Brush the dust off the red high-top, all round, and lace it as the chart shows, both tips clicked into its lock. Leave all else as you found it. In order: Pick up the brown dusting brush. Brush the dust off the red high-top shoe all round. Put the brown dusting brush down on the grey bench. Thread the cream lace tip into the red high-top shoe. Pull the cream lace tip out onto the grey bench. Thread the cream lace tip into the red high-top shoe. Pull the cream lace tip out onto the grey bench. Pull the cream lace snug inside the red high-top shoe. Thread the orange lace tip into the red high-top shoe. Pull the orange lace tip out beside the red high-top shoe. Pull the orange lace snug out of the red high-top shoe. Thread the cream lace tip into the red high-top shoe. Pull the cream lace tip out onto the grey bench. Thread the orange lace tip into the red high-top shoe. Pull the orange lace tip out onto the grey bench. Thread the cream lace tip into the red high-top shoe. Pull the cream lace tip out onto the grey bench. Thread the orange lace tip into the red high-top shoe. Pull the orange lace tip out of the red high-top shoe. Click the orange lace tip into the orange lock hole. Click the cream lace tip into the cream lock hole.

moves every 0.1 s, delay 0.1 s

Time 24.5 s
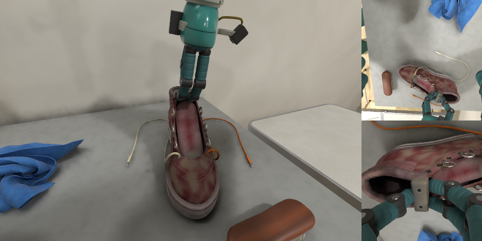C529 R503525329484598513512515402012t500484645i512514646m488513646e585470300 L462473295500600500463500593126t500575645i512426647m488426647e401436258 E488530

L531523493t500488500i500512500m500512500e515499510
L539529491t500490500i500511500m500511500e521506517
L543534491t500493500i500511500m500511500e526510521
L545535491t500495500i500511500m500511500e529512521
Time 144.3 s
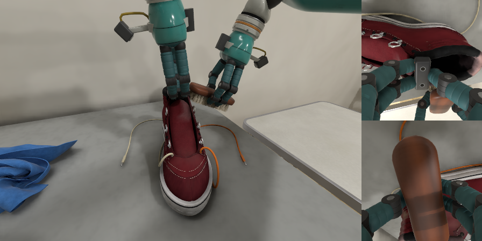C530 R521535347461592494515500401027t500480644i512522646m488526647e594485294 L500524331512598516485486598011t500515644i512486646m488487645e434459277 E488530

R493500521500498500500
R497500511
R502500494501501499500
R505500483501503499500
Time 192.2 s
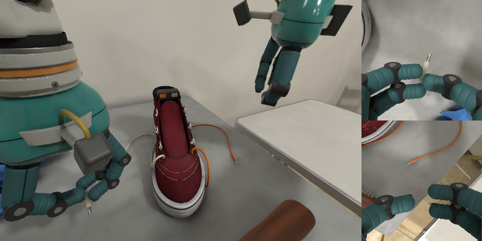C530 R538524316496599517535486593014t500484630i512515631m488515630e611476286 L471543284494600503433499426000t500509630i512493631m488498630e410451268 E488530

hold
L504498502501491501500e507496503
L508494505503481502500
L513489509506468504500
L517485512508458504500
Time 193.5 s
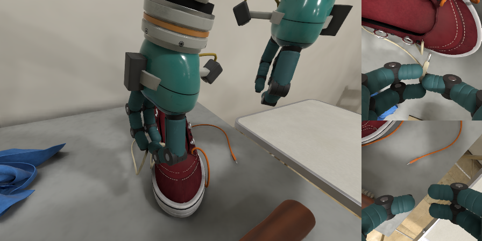C530 R538524316496599517535486593014t500484630i512515631m488515630e611476286 L492535299474596513559527424000t500509630i512493632m488498630e439448276 E488530

L519505514509478500500e528504501
L513503510506485500500
L507502505503493500500
hold
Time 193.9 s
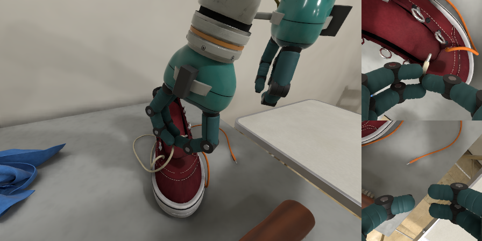C530 R538524316496599517535486593014t500484630i512515631m488515630e611476286 L499537304470594515578533447000t500509630i512493632m488498630e451451277 E488530

L500499500501500499500
hold
L499500500
hold
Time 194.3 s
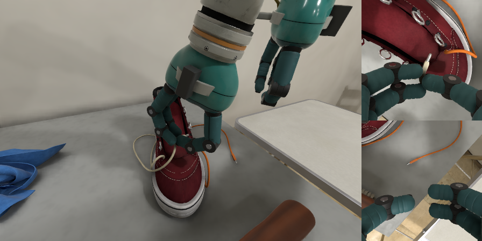C530 R538524316496599517535486593014t500484630i512515631m488515630e611476286 L499537304470594516578533447000t500509630i512493632m488498630e451451277 E488530

L500502500
L501504501500500501500
L502508501500501501500
L502510501
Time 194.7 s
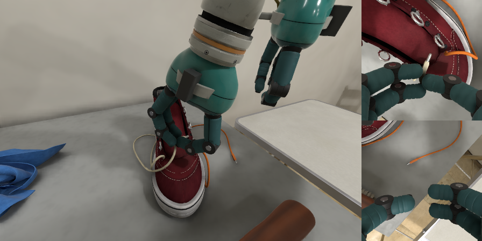C530 R538524316496599517535486593014t500484630i512515631m488515630e611476286 L499538305470594516578534447000t500509630i512493632m488498630e451452277 E488530

L502509501
L502506501
L503503502501501500500
L503501503
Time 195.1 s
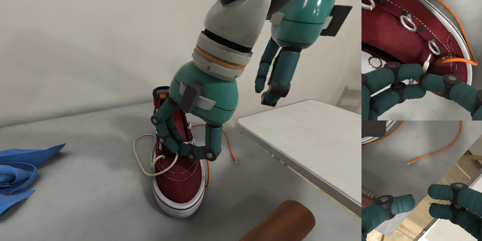C530 R538524316496599517535486593014t500484630i512515631m488515630e611476286 L500541305470594516577534446000t500509630i512493632m488498630e453454278 E488530

L503501503500501498500
L503501503500501497500
L503501504501502496500
L503501504501503496500
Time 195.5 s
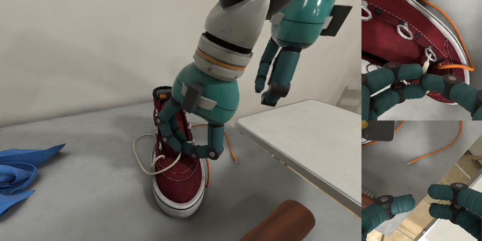C530 R538524316496599517535486593014t500484630i512515631m488515630e611476286 L502542306473595517577532445000t500509630i512493632m488498630e453455278 E488530

L503501503501503495500
L504501503500503495500
L504501503500503495500
L503501503501503495500
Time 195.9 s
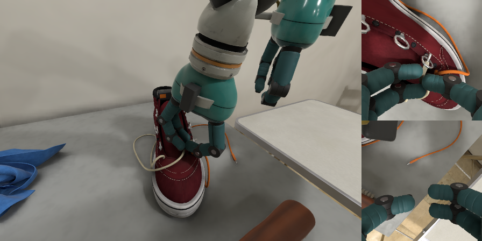C530 R538524316496599517535486593014t500484630i512515631m488515630e611476286 L504542308480596519577527442000t500509630i512493632m488498630e450455278 E488530

L503501503501503495500
hold
L501500501
L501500501500500499500
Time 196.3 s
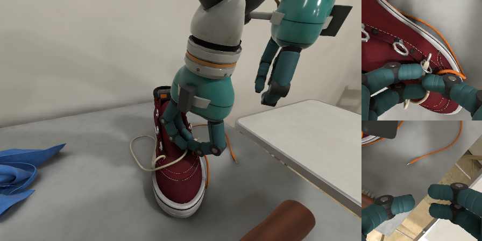C530 R538524316496599517535486593014t500484630i512515631m488515630e611476286 L505543309486597521576524440000t500509630i512493632m488498630e447456278 E488530

hold
L500500500
hold
Li500506497
Lt500498498i500503498m500498500
Lt500502499i500497499m500493501
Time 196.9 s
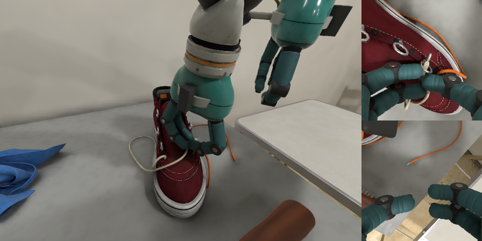C530 R538524316496599517535486593014t500484630i512515631m488515630e611476286 L505543309487597521576523440000t500509630i512493632m488498630e447456278 E488530

Lt500506500i500494499m500489501
Lt500506500i500493499m500490500
Li500495500m500494500
hold
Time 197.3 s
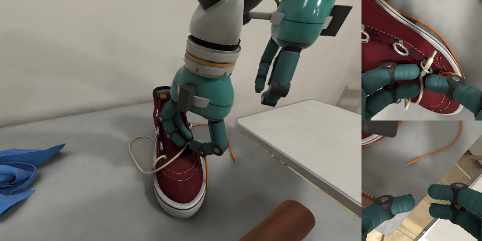C530 R538524316496599517535486593014t500484630i512515631m488515630e611476286 L505543309487597521576523440005t500512629i512489630m488490630e447456278 E488530

hold
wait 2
L500498499
L500495499
L500491498
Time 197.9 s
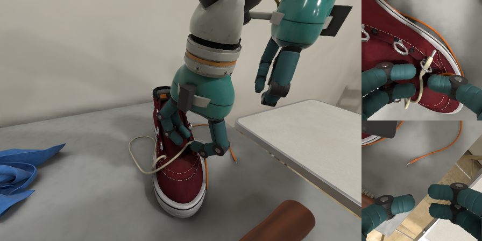C530 R538524316496599517535486593014t500484630i512515631m488515630e611476286 L505542309487597521576523440012t500515629i512486630m488486630e447456278 E488530

L498487496
L489481491e488481497
R499501500 L478476486500501501500
R492504499499498499500 L469473483499503501500
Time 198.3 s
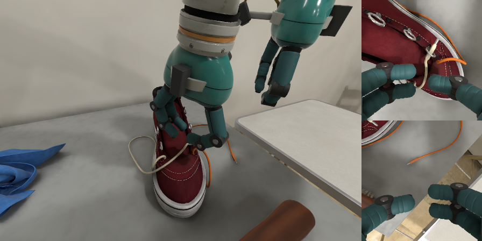C530 R538524316496599517535486593014t500484630i512515631m488515630e611476286 L502535306487597521576524440012t500515629i512486630m488486630e444451277 E488530

R482510497498496499500 L462473482498506501500
R470516495497494499500 L456478486496518501500
R461521494497492498500 L452485490493531502500
R459524494497492498500 L449491494491539503500e448492478
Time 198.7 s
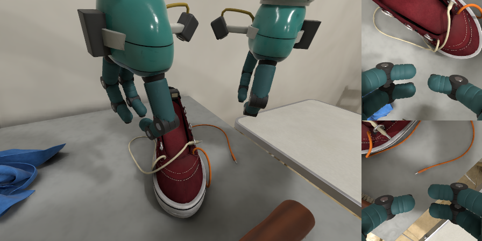C530 R529529314497599513528489595014t500484630i512515631m488515630e605480289 L485525299489597520562522425012t500515629i512486630m488486630e426442273 E488530

R462522494497493498500 L449493496490544504500
R470519495498495499500 L451495496491546503500
R478515496499497500500 L452495496492545501500
R486511497 L460496497494537501500
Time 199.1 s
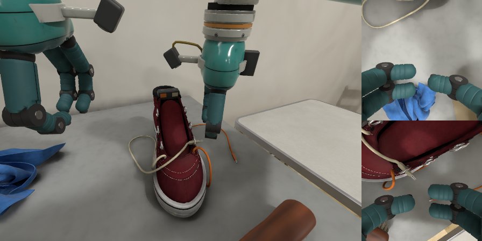C530 R514538312498600509519492598014t500484630i512515631m488515630e590487295 L463522297495599513503513401012t500515629i512486630m488486630e404440262 E488530

R491507497 L471497498496528501500
R496504499 L484498499498516500500
L494499500499506500500e497497496
hold
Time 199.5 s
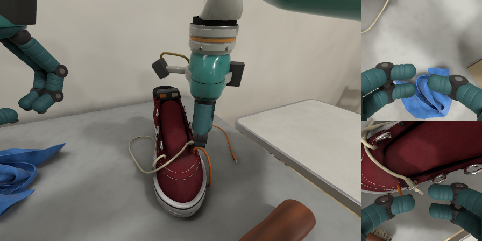C530 R510541311498600509519492598014t500484630i512515631m488515630e585489296 L452521296498600509469508405012t500515629i512486630m488486630e393441253 E488530

R500500500
hold
R500501500499502501500
R502503499499505502500
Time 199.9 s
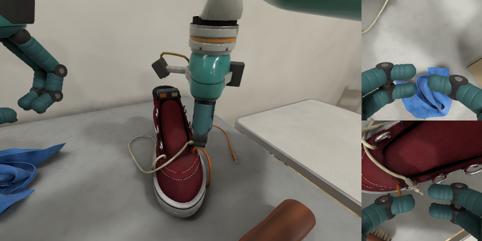C530 R510541311498600509519492598014t500484630i512515631m488515630e586489296 L452521296498600509469508405012t500515629i512486630m488486630e393440253 E488530

R503505499499507503500
R503507498498508504500
R502508498498506503500
R500508499
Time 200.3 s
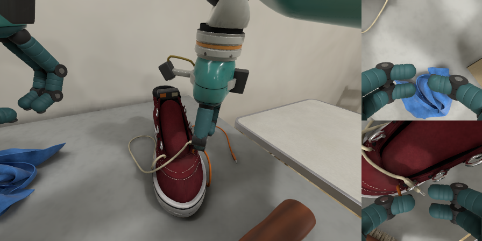C530 R511543310494600507529496596014t500484630i512515631m488515630e588491294 L452521296498600509469508405012t500515629i512486630m488486630e393440253 E488530

R499507500
R499505500
R499503500
hold
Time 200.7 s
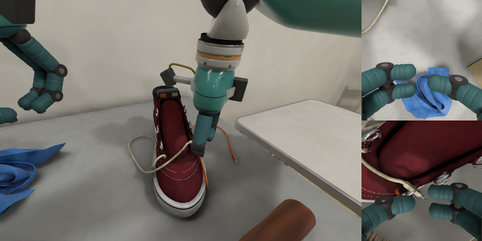C530 R511545310494600506530496595014t500484630i512515631m488515630e588493293 L452521296498600509469508405012t500515629i512486630m488486630e393440253 E488530

hold
Rt500499500
Rt500502500i500497500m500498501
Rt500505500i500495500m500496501
Ri500495499m500495500
Rt500504500i500494500m500495500
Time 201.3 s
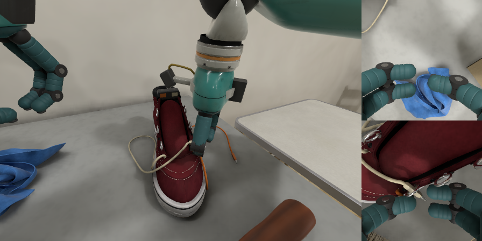C530 R511546310493600506530496595011t500486629i512513631m488514631e588493293 L452521296498600509469508405012t500515629i512486630m488486630e393440253 E488530

Rt500503500i500495500m500495500
Rt500503500i500495500m500495500
Rt500504500i500495500m500495500
Rt500499500i500500499m500495500
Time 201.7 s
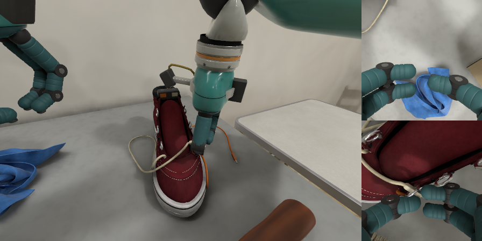C530 R511546310493600506530496595001t500490630i512507631m488508631e588493293 L452521296498600509469508405012t500515629i512486630m488486630e393440253 E488530

Rm500495499
Rt500502499i500498499m500499499
Rt500506497i500494498m500498498
Rt500509495i500492496m500496497
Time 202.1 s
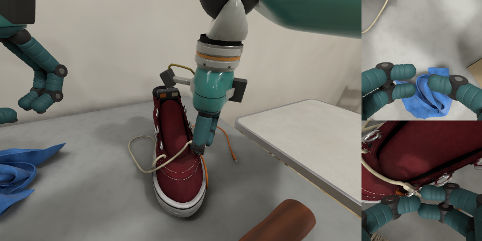C530 R511546310493600506530496595000t500490630i512507631m488503631e588493293 L452521296498600509469508405012t500515629i512486630m488486630e393440253 E488530

Rt500509494i500491495m500495496
Rm500495497
Rt500506496i500494497m500496498
Rt500505497i500495498m500497499
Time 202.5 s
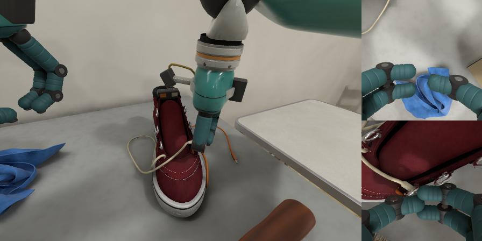C530 R511545310493600506530496595000t500494628i512504629m488501629e588493293 L452521296498600509469508405012t500515629i512486630m488486630e393440253 E488530

Rt500506497
Rt500506496i500494497m500496498
R501501501
R502501501
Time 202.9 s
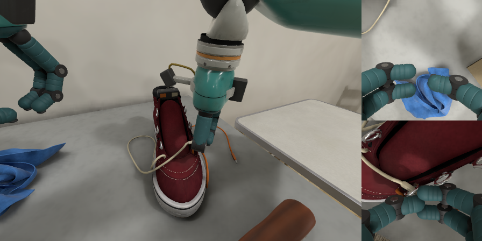C530 R511545310493600506530496595000t500494628i512504629m488501629e588493293 L452521296498600509469508405012t500515629i512486630m488486630e393440253 E488530

R503501502500501500500
R505502504t500507495i500494497m500495497
R506502504
R505501503
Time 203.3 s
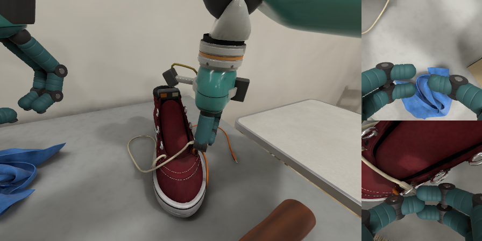C530 R512546311493600506531496595000t500494628i512503629m488501629e590493293 L452521296498600509469508405012t500515629i512486630m488486630e393440253 E488530

hold
hold
hold
R503501502
R506501505
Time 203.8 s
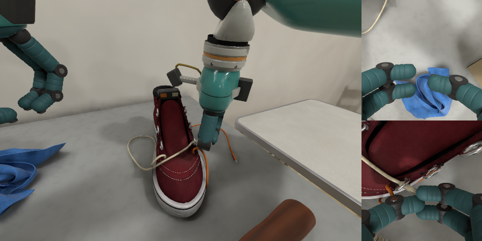C530 R513546312493600506531496595000t500494628i512503629m488501629e591493293 L452521296498600509469508405012t500515629i512486630m488486630e393440253 E488530

R511501508
R515501510t500505498i500496499m500498499
R517499510501498499500t500502499i500498500m500499500e512491497
R517497509501497498500t500503499
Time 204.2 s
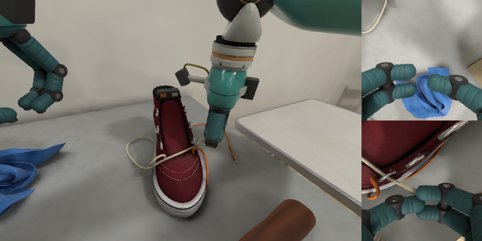C530 R518546315493600506531496595000t500495628i512502630m488501629e594492292 L452521296498600509469508405012t500515629i512486630m488486630e393440253 E488530

R514496507501497498500i500497499
R510497503501497499500
R505497501
L500500500
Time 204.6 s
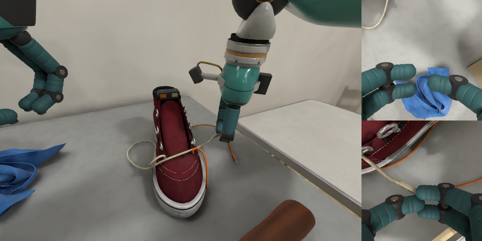C530 R524545317495600508526494596000t500494629i512502630m488502630e598489291 L452521296498600509469508405012t500515629i512486630m488486630e393440253 E488530

R500500500
hold
L499499501500499500500
L494494503501493500500
L487487507501485499500
L477479512502475498500
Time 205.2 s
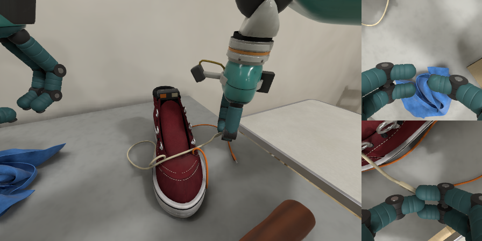C530 R524545318495600508526494596000t500494629i512502630m488502630e598489291 L451520297498600509473508404012t500515629i512486630m488486630e393440252 E488530

R500499500 L469472516503467497500
R500494500 L465468517504463497500
R499487500 L465467518504461496500
R496479498 L466467518504461496500e493487483
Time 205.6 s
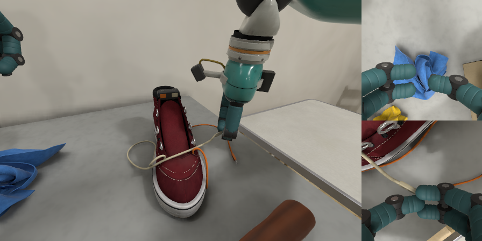C530 R524545318495600508526494596000t500494629i512502630m488502630e598488291 L441511302498599512511512401012t500515629i512486630m488486630e388436245 E488530

R490474494499501499500 L467469517504464496500e496488486
R477477486498503499500 L474475513503472497500e497492490
R463482479497505499500 L481483509503480498500e498495494
R455488474496506498500 L490493505501490499500
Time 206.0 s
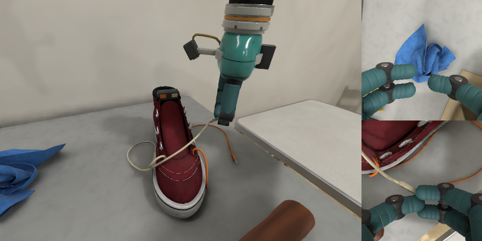C530 R519534315496600507528494596000t500494629i512502631m488502630e594485294 L426496310497599516564514425012t500515629i512486630m488486630e386432239 E488530

R453487473497506498500e452491514 L497497502
R452488472497506498500e451483512
R452491472497505499500e450488508 L501500499500500500500
R451499473497504499500
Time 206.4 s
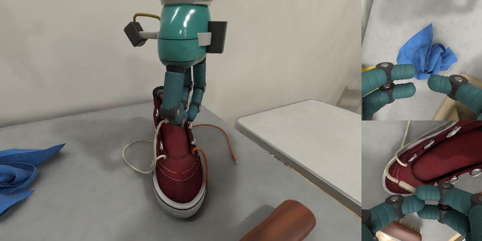C530 R500529303499600503536498593000t500494629i512502631m488502630e574481300 L423493311496598517571515431012t500515629i512486630m488486630e386431238 E488530

R450505476 L500500500
R451511478500501500500
R451515478
R451517478t500504497i500496498m500497498
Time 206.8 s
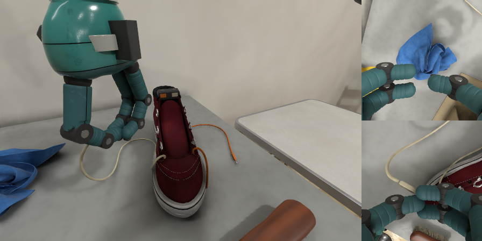C530 R478530292501600500540500592000t500494629i512502631m488502630e552482300 L423494311496599516571514431012t500515629i512486630m488486630e386431238 E488530

R454518479t500505497m500496498
R466521485500500501500t500506496i500495497
R480525492t500507495i500494496m500495497
R493530497t500508495m500494497
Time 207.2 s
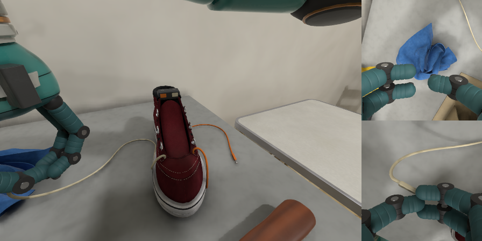C530 R460538284501600500540499592000t500494629i512502631m488501630e534486294 L423494311496599517571514431012t500515629i512486630m488486630e386431239 E488530

R502532501t500505496i500496497m500497498
R507532503t500504498i500497498m500498499e508513498
R509529505
R513523507
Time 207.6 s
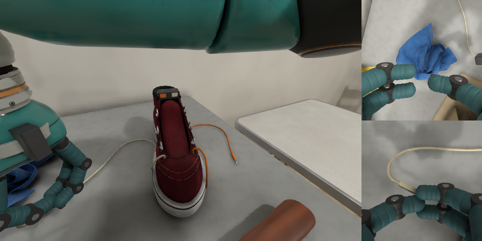C530 R459552284501600500540500592000t500495629i512502631m488501630e533492292 L423494311496599517571514431012t500515629i512486630m488486630e386431238 E488530

R516520507
R517514509e518512502
R518510509e518510502
R518506509e517506503
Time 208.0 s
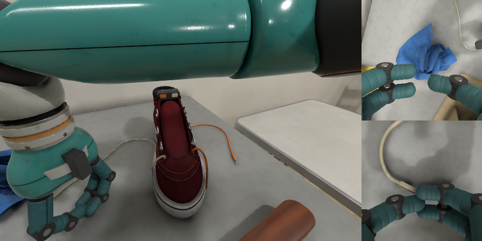C530 R464560286500600500540500592000t500495629i512502631m488501630e540497292 L423494311496599517571514431012t500515629i512486630m488486630e386431238 E488530

R515504508
R511503506
R507502503
hold
